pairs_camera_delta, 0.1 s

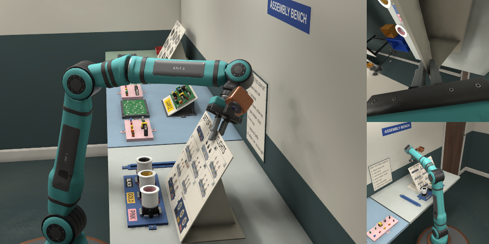R 98 50 1728, -38 90 -21, 86 42 28, 11. Base. Camera 858, -1 -95 -33

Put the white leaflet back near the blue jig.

position x=+0 y=-1 z=+0 rotation rx=+0.0 ry=+0.0 rz=+0.1 grip=+40 | base forward=+0 left=+0 turn_left=+0.0
